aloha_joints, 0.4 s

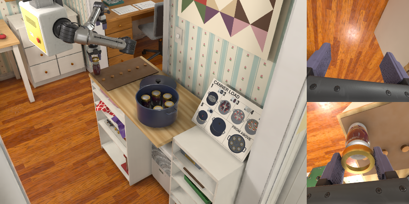R joints 67 25 -102 131 -120 88 -150, 283 -50 984, 1 0 -100, 98 -19 1, 57. L joints 46 -10 33 79 -33 -114 -33, 596 339 1024, 0 0 -100, 0 -100 0, 94. Torso joints 550. Base. Camera -654 -1792 2083, 52 60 -62, 76 -66 0
[0.808, -0.176, 0.577, 1.382, -0.573, -1.986, -0.572, 1.00, 1.166, 0.440, -1.780, 2.291, -2.103, 1.543, -2.619, 0.60, 0.550, 0.000, 0.000, 0.000]

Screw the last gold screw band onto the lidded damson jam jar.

[0.808, -0.175, 0.577, 1.383, -0.573, -1.986, -0.572, 1.00, 1.156, 0.441, -1.788, 2.282, -2.117, 1.533, -2.622, 0.50, 0.550, 0.000, 0.000, 0.000]
